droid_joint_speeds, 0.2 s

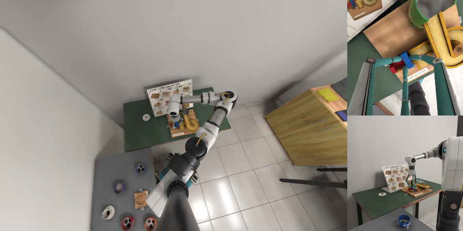R joints 82 89 -94 128 -100 83 46, 297 -359 56, -5 -6 -100, -99 10 5, 28, tips 0 -18 197, 20 11 199, -16 10 197. Torso joints 345. Base. Head -48 64. Camera 50 -55 1049, 29 -32 -90, -74 -67 0

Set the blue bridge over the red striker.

[0.07, 0.07, 0.09, 0.05, 0.10, 0.10, -0.04, 0.78, 0.000, -0.019, 0.004, -0.005, 0.001, 0.000, -0.022, 0.003, 0.003, 0.000, 0.000, 0.000, 0.00, 0.00, 0.00]
